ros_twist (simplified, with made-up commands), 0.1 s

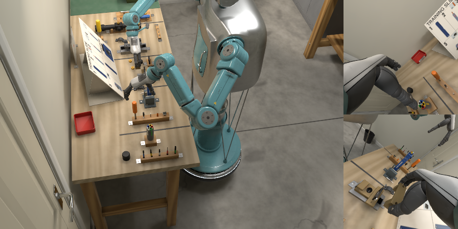R 433 -144 960, 0 2 -100, 4 100 2, 65, tips 15 6 124, 24 86 125, 7 86 125. L 456 258 1133, 0 0 -100, -100 0 0, 96, tips 15 12 123, 21 -106 124, 4 -106 125. Base. Camera 530 1354 2375, -12 -61 -78, -99 17 2

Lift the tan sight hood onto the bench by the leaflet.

right_twist: {linear: {x: 0.147, y: -0.024, z: -0.210}, angular: {x: 0.01, y: -0.02, z: -0.15}}
right_gripper: {position: 0.051}
right_thumb: {thumb_x: 0.000, thumb_y: -0.010, thumb_z: 0.000}
right_index: {index_x: 0.000, index_y: 0.000, index_z: 0.000}
right_middle: {middle_x: 0.001, middle_y: 0.010, middle_z: 0.010}
left_twist: {linear: {x: 0.000, y: 0.000, z: 0.000}, angular: {x: 0.00, y: 0.00, z: 0.00}}
left_gripper: {position: 0.096}
left_thumb: {thumb_x: 0.000, thumb_y: 0.000, thumb_z: 0.000}
left_index: {index_x: 0.000, index_y: 0.000, index_z: 0.000}
left_middle: {middle_x: 0.000, middle_y: 0.000, middle_z: 0.000}
cmd_vel: {linear: {x: 0.000, y: 0.000}, angular: {z: 0.00}}
